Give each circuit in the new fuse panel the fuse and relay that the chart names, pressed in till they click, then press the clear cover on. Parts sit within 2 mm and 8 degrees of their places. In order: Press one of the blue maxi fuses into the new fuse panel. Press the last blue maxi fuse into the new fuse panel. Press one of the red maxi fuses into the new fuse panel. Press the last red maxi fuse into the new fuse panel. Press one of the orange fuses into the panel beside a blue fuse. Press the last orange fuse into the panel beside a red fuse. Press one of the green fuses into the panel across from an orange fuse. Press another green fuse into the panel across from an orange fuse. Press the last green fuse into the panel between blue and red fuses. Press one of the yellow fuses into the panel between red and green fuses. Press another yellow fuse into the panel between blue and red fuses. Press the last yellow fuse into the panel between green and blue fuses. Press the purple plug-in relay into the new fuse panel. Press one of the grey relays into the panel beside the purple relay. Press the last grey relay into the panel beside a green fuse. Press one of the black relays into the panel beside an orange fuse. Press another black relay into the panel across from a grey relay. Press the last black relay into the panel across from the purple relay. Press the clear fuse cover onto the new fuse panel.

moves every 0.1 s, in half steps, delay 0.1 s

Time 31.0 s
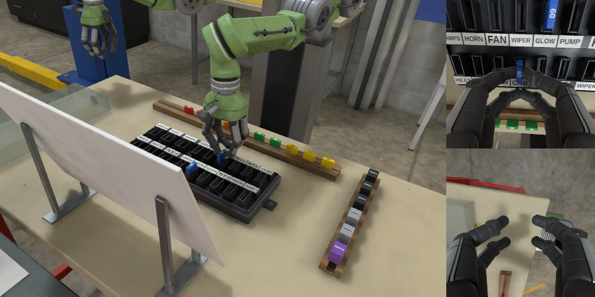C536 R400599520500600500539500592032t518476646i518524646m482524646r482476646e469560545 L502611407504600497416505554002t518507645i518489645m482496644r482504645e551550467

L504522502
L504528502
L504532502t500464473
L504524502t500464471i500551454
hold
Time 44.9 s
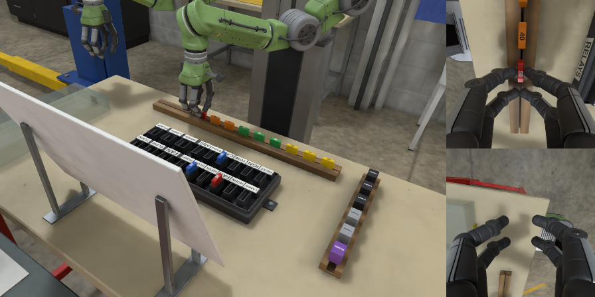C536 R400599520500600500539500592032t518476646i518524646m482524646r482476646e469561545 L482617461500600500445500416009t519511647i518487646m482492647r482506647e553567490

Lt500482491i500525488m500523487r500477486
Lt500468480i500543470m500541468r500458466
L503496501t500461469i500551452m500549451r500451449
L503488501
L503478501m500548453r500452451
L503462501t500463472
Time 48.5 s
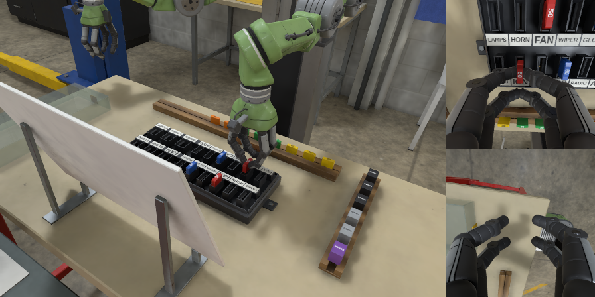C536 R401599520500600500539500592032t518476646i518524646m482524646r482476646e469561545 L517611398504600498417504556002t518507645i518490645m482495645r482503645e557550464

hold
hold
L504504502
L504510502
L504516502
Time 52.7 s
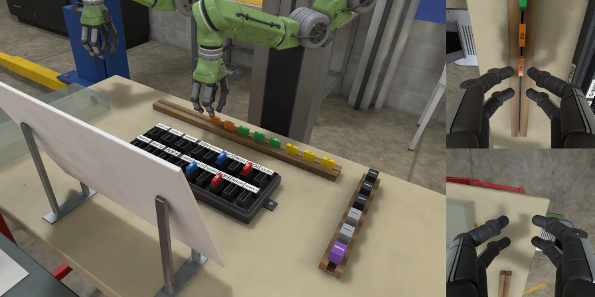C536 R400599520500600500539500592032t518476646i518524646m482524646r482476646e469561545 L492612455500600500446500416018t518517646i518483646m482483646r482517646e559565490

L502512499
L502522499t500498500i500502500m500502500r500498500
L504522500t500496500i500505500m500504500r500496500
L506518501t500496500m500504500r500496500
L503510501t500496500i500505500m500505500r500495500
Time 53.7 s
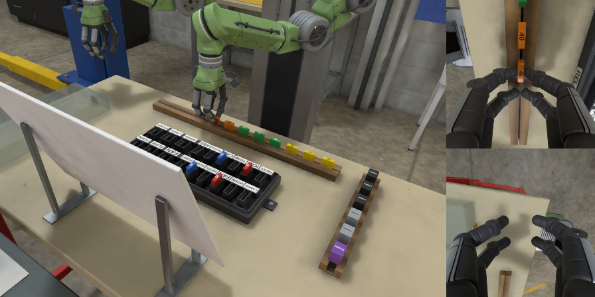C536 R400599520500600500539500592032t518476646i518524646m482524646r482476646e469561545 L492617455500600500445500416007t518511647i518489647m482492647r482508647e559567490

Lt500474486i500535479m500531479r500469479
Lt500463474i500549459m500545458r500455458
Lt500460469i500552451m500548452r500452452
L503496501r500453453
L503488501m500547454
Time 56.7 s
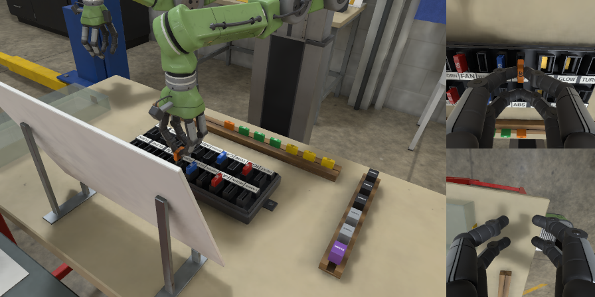C536 R400599520500600500539500592032t518476646i518524646m482524646r482476646e469561545 L479606401500600500416500554002t519508645i518491646m482496645r482504645e534539455

L503514501502508499500
L503516501t499463471i501552450
L503514501500502500500e496512498
Re496500498 L504516502e499518498
L504514502
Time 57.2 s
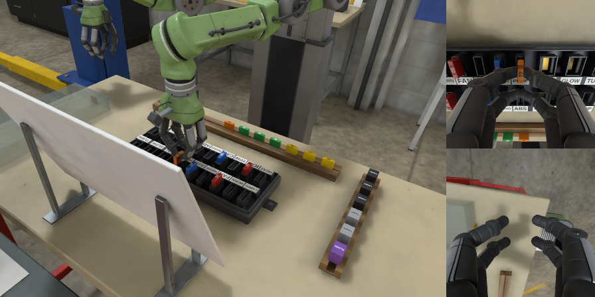C536 R400599520500600500539500592032t518476646i518524646m482524646r482476646e469561545 L479610401501600500418501557002t518508645i518491646m482496645r482504645e534541455

L504510502t500463472i501552451
hold
hold
hold
L504508502
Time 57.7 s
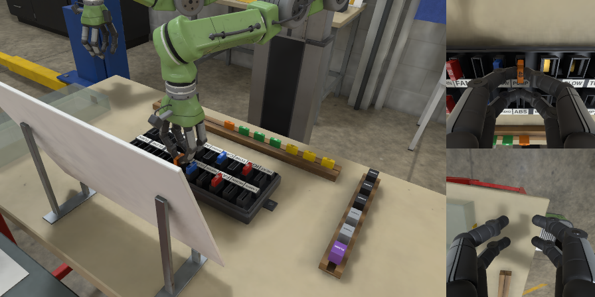C536 R401599520500600500539500592032t518476646i518524646m482524646r482476646e469561545 L479611401501600500418501557002t518508645i518491646m482496645r482504645e534542455

L505512504
L505518504
L505524504
L505530504
L505534504
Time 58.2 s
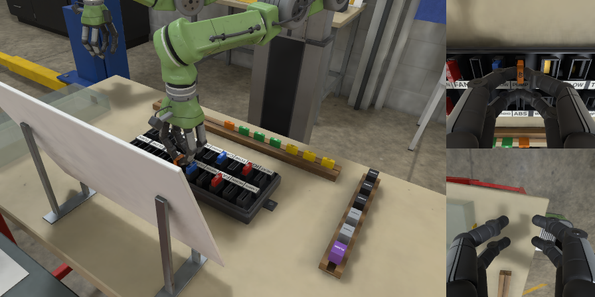C536 R401599520500600500539500592032t518476646i518524646m482524646r482476646e469561545 L479612401500600499418501557001t518508645i518490645m482496645r482504645e534542455

L504528502t500462471i500551452
hold
hold
L506516501t500479488i500532481m500529481r500471481
L507508503t500500501i500501500m500501500r500499500
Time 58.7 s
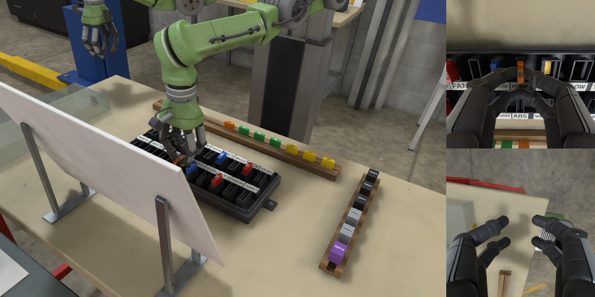C536 R401599520500600500539500592032t518476646i518524646m482524646r482476646e469561545 L479613401500600498418501557001t518508645i518491645m482496645r482504645e533543455

L506504501t500501500i500500501m500499500r500501500
L506502501t500501499i500499500
L505500504t500501499i500499500m500499499r500501499
L505494504t500501499i500498499m500499499r500501499
L505480504t500503500i500496500m500498500r500502500
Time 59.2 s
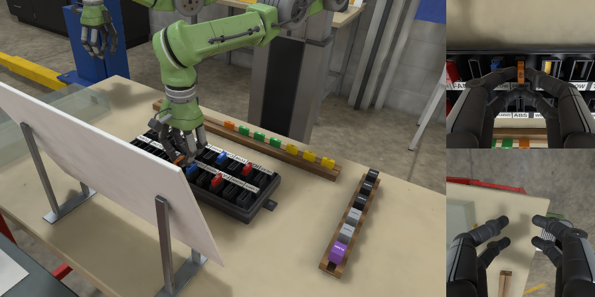C536 R400599520500600500539500592032t518476646i518524646m482524646r482476646e469561545 L479613401501600500418501557008t518511645i518488646m482493645r482507645e534542455

L505466504500498500500t500502500r500502500
L510458512500490500500t500503501i500497501m500493501r500507501
L515460526500476500500m500493501r500507501
L526476548500454500500t500503501m500494501r500506501
L534490568502436499500i500499500m500496501
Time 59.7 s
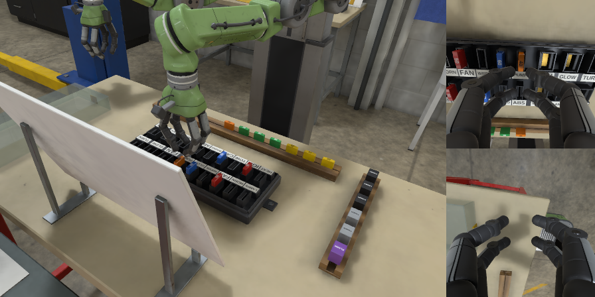C536 R400599520500600500539500592032t518476646i518524646m482524646r482476646e469561545 L481605404501600500412501547015t518515646i518484647m482486646r482514646e537544460

L540500581502424499500r500502501
L541500583500420500500
L542502584502418499500r500501500
L542500584502418499500
L541500586502418499500
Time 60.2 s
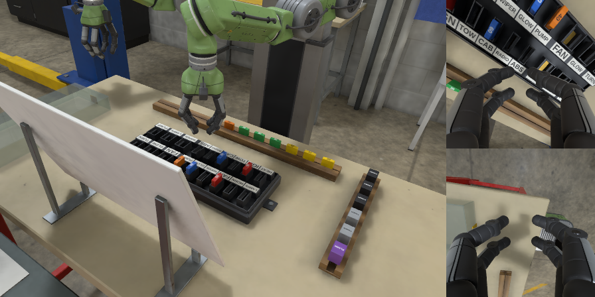C536 R401599520500600500539500592032t518476646i518524646m482524646r482476646e469561545 L489604423500600500401500488018t518517646i518483647m482483647r482517647e548553473

L541502586501418497500
L541510583502420499500
L540518577502426499500
L531528559502442499500
L520534539502462499500
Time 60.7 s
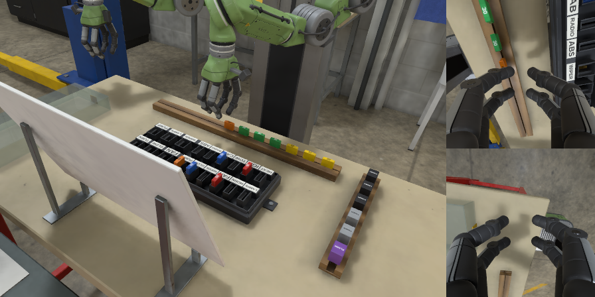C536 R400599520500600500539500592032t518476646i518524646m482524646r482476646e469561545 L499606443499600499432499427018t518517646i518483647m482483647r482517646e561563487

L510532520502482499500
L505524508
L503512501500498500500
hold
hold
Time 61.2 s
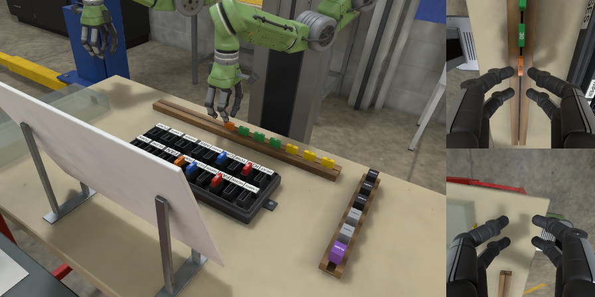C536 R400599520500600500539500592032t518476646i518524646m482524646r482476646e469561545 L501613448500600500446500416018t518517646i518483646m482483647r482517646e564567490

hold
hold
L503512501
L502524499500502500500t500498500i500503500m500503500r500498500
L502526499t500495500i500505500m500505500r500495500
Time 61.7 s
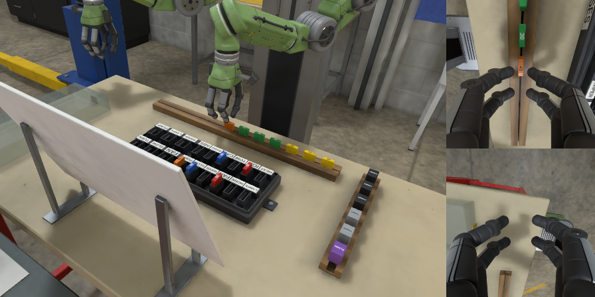C536 R401599520500600500539500592032t518476646i518524646m482524646r482476646e469561545 L502613449500600500446500416018t518517646i518483647m482483647r482517646e564568490

L503518501m500505500
Lt500495500i500505500m500505500r500495500
Lt500496500i500505500m500505500r500495500
Lt500498500i500502500m500505500r500495500
Lt500501500i500500499m500506500r500495500
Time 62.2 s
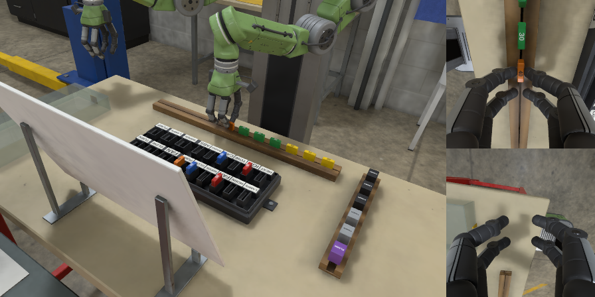C536 R401599520500600500539500592032t518476646i518524646m482524646r482476646e469561545 L502617449500600500445500416007t518511647i518489647m482491647r482510647e565570491

Li500500499r500495500
Lt500483492i500524488m500521488r500479488
Lt500468480i500543470m500540468r500461469
Lt500460469i500552452m500549449r500452450
Lm500548451r500453452
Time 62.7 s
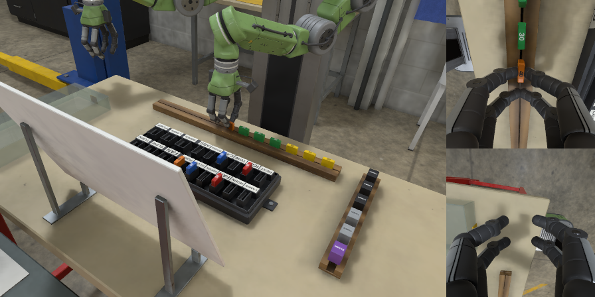C536 R400599520500600500539500592032t518476646i518524646m482524646r482476646e469561545 L502617449500600500445500416003t518509646i518491646m482495646r482505645e565570491

Lr500453454
L503490501t501462471m500547452
L503478501r500454454
L503462501
L502452499500502500500
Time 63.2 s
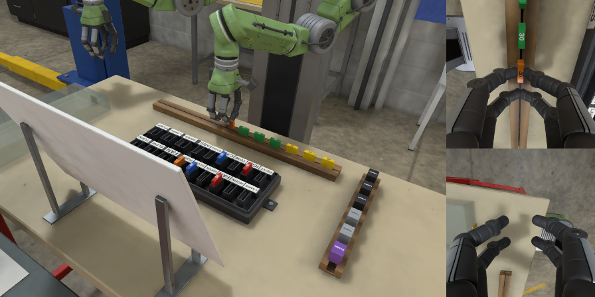C536 R400599520500600500539500592032t518476646i518524646m482524646r482476646e469561545 L502615448500600500445500416002t519508645i518491645m482496645r482504644e565568491

L505444490500508500500
L513446475500520500500
L522456453500538500500
L530470436502552499500
L534484423502562499500
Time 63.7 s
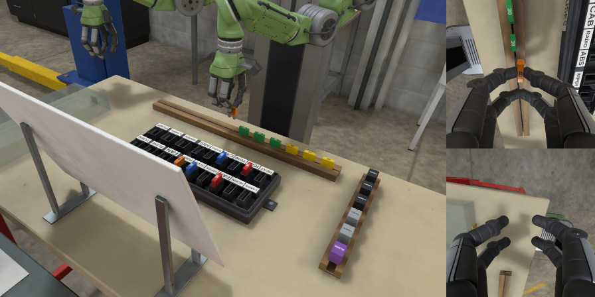C536 R400599520500600500539500592032t518476646i518524646m482524646r482476646e469561545 L504602442500600500430499428002t519508645i518491645m482496645r482504644e563560487

L535494418500566500500
L535498418498568501500
L535498418498568501500
L536498420498568501500
L538498419498568501500
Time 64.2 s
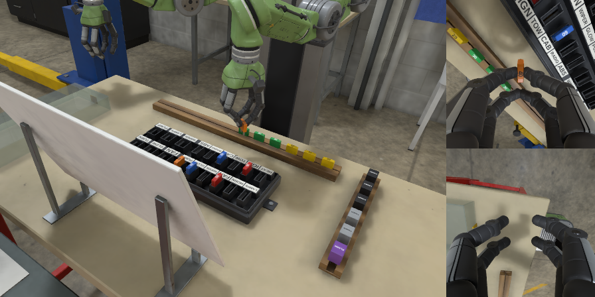C536 R401599520500600500539500592032t518476646i518524646m482524646r482476646e469561545 L512601423500600501404500473002t519508645i518491645m482496645r482504644e562555479

L535498418497566499500
L535500418497566499500
L535504421498566501500
L532510427498560501500
L525516446498546501500
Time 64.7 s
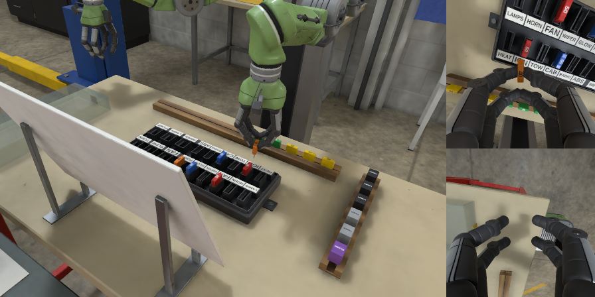C536 R401599520500600500539500592032t518476646i518524646m482524646r482476646e469561545 L521602399500600501407500537002t519508645i518491645m482496645r482504644e560548464

L518520465498530501500
L509520485498516501500
L504514495
hold
hold
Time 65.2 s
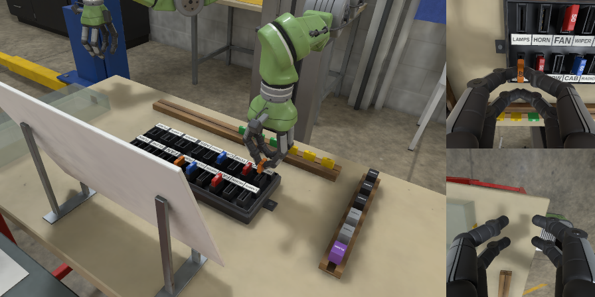C536 R401599520500600500539500592032t518476646i518524646m482524646r482476646e469561545 L524606393500600501416499555002t519508645i518491645m482496645r482504644e560548461

hold
hold
L501506502499502498500e497492499
L502514503501504497500
L502516503
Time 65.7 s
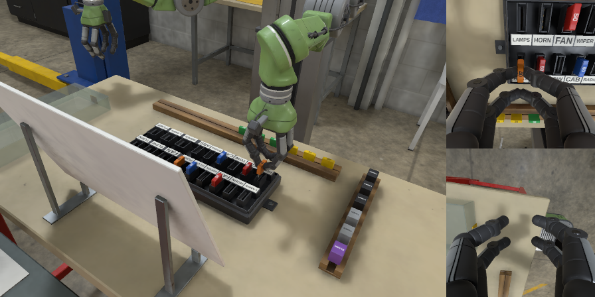C536 R401599520500600500539500592032t518476646i518524646m482524646r482476646e469561545 L524607393501600500417500555002t519508645i518491645m482496645r482504644e560548461

L503516501i501551451
L503514501i501551451
L503514501t499463472i501551452
L501510502
L502508503
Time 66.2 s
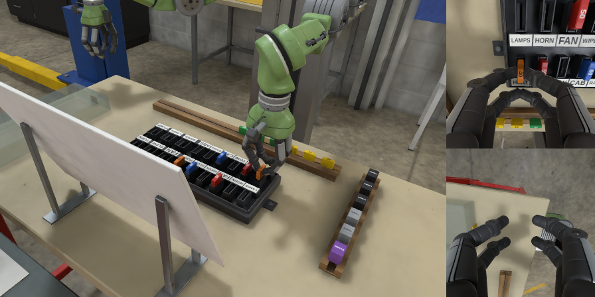C536 R401599520500600500539500592032t518476646i518524646m482524646r482476646e469561545 L524611393501600500417501556002t518508645i518491645m482496645r482504644e560549461

hold
hold
L504510502
L504514502
L504518502
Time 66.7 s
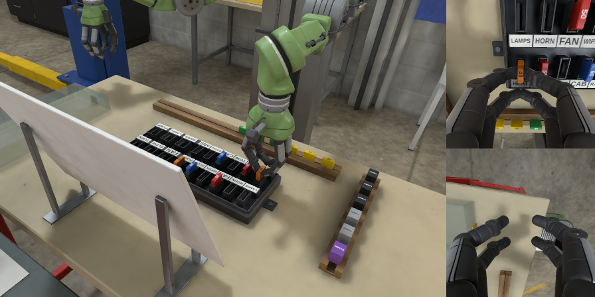C536 R401599520500600500539500592032t518476646i518524646m482524646r482476646e469561545 L524611392501600500417501556002t518508645i518491645m482496645r482504644e560549461

L503524505
L505530504
L505534504
L504526502t501463471i500551453
hold
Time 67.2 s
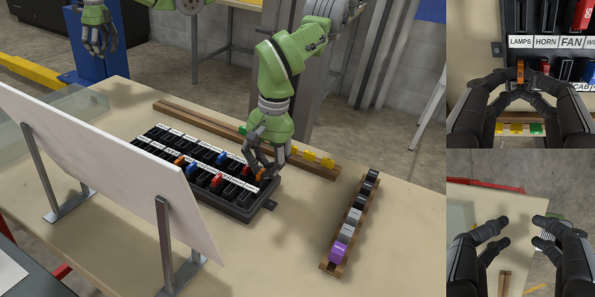C536 R401599520500600500539500592032t518476646i518524646m482524646r482476646e469560545 L524613393500600499417501556001t518508645i518491645m482496645r482504644e560550461

L504526502
hold
L504524502t500470480i500543469m500540467r500461468
L504516502t500489495i500517493m500516492r500484492
L504508502t500501500i500500501m500500501r500500501
L504504502t500501500i500499500m500499500r500501500
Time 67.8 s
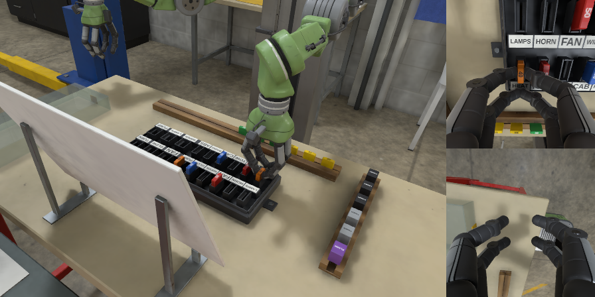C536 R401599520500600500539500592032t518476646i518524646m482524646r482476646e469561545 L524613393500600499417501556004t518510645i518490645m482494646r482506646e560550461

L504502502t500501499i500499500m500499499r500501499
L502498503t500501500i500499500m500499499r500501499
L502492503t500503500i500497500m500498500r500502500
L502478503m500498500r500502500
L502464503500498500500
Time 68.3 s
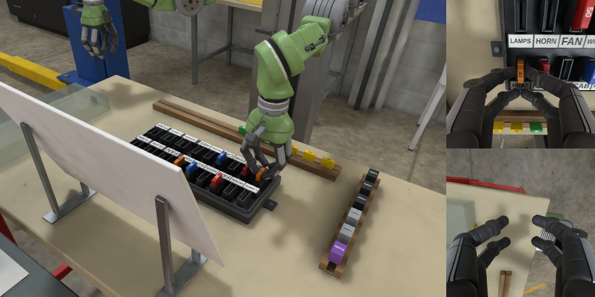C536 R401599520500600500539500592032t518476646i518524646m482524646r482476646e469561545 L524612393501600501417501556011t518513645i518486646m482492646r482509645e560549461

L500458514500488500500t500502500i500498500m500493500r500506500
L496462527500476500500t500502501i500498501m500493501r500507501
L489476550500456500500t500502501m500494501r500506501
L483490570500438500500r500504501
L480498584500426500500i500499500m500498500
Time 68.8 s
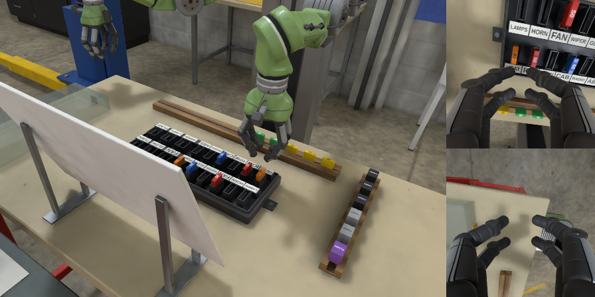C536 R401599520500600500539500592032t518476646i518524646m482524646r482476646e469560545 L522604402501600500404501530016t518516646i518484647m482484647r482516646e561550468

L478498588500420500500
L479500590502418499500t500501500
L479502590502418499500
L478502588500418500500
L480502587501418502500
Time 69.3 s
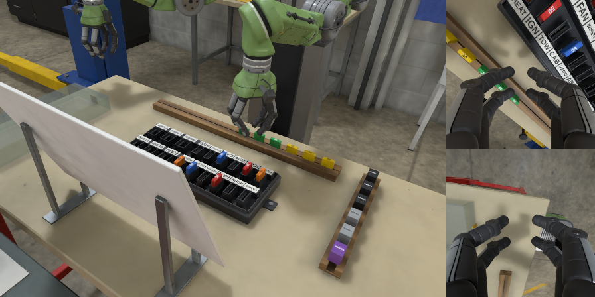C536 R401599520500600500539500592032t518476646i518524646m482524646r482476646e469560545 L517604422501600500406500466018t518517646i518483646m482483647r482517646e564555480

L481508586501422502500
L483518580502428499500
L487528561502444499500
L490534540501462502500
L496530519501482502500
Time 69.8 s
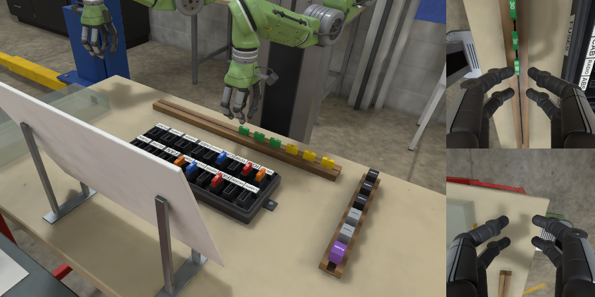C536 R401599520500600500539500592032t518476646i518524646m482524646r482476646e469560545 L512609441500600499444499417018t518517646i518483646m482483647r482517646e569564491

L500524507
L503512501
hold
hold
L503512501
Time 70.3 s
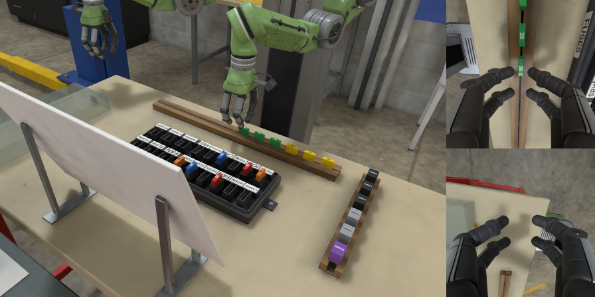C536 R401599520500600500539500592032t518476646i518524646m482524646r482476646e469561545 L511613442500600500446500416018t518517646i518483646m482483647r482517646e569566491

L504524500t500498500i500502500m500503500r500498500
L504524500t500496500i500505500m500505500r500495500
L503518501m500505500
Lt500496500i500505500m500505500r500495500
Lt500496500i500505500m500505500r500495500
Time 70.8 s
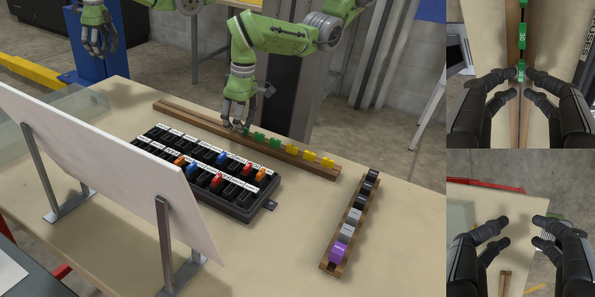C536 R400599520500600500539500592032t518476646i518524646m482524646r482476646e469561545 L512618442500600500446500416010t518513646i518487646m482488647r482512647e570568491

Lt500496500i500505500m500505500r500495500
L503500501t500501500i500500499m500505500r500495500
Lt500499500i500502499m500503500r500497500
Lt500483492i500524488m500522488r500478488
Lt500468480i500543469m500540468r500460468
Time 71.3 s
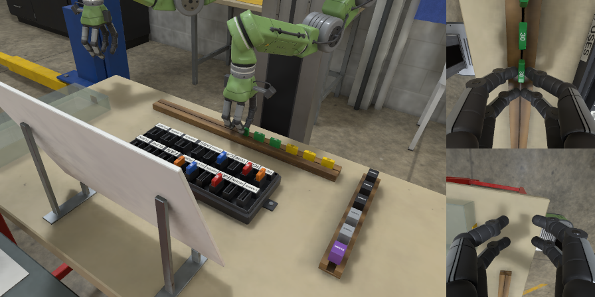C536 R401599520500600500539500592032t518476646i518524646m482524646r482476646e469561545 L512618442500600500446500416006t518512647i518490646m482493647r482507647e570568492

Lt500460469i500551451m500549450r500452450
Li500551452r500453452
L503496501m500547453r500453454
L503488501t500463471
L503478501
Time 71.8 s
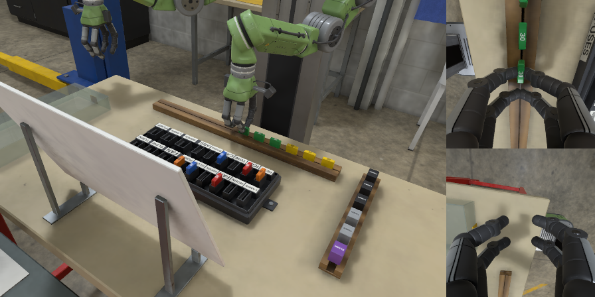C536 R401599520500600500539500592032t518476646i518524646m482524646r482476646e469561545 L512617442500600500446500416002t518509645i518491646m482496645r482504644e570568492

L503464501
L500452500500502500500
L497444495500510500500
L491446489500520500500
L484456479500538500500
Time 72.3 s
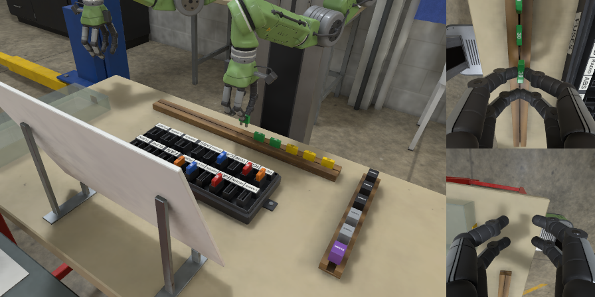C536 R401599520500600500539500592032t518476646i518524646m482524646r482476646e469561545 L511606441500600500442499419002t518508645i518491646m482496645r482504644e569564491

L476468470502552499500
L470482465502562499500
L468494461500566500500
L468498461498568501500
L469498463498568501500
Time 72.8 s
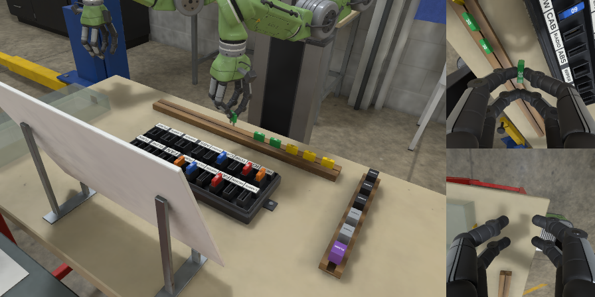C536 R400599520500600500539500592032t518476646i518524646m482524646r482476646e469561545 L503601433501600501410501456002t518508645i518491646m482496645r482504644e561556483

L469498463499568503500
L469500463499566503500
L468500461499566503500
L468500461498566501500
L469504463498566501500
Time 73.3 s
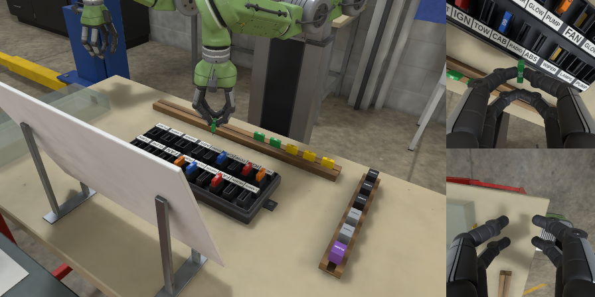C536 R401599520500600500539500592032t518476646i518524646m482524646r482476646e469561545 L494601422501600501402501521002t518508645i518491646m482496645r482504644e550549473

L473510465498560501500
L481518474499546503500
L488522484499530503500
L496520493499516503500
L501514497
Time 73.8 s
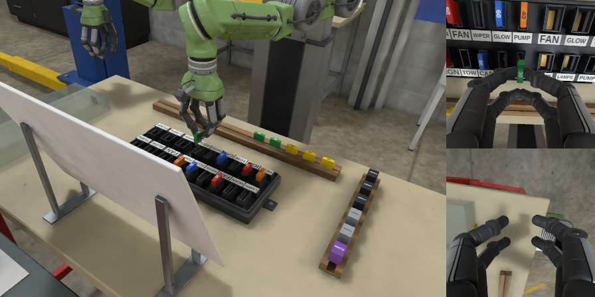C536 R400599520500600500539500592032t518476646i518524646m482524646r482476646e469561545 L488606416501600501416500554002t518508645i518491646m482496645r482504644e545547468

L503506501
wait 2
L503500501
hold
Lt501464473i499552451
hold
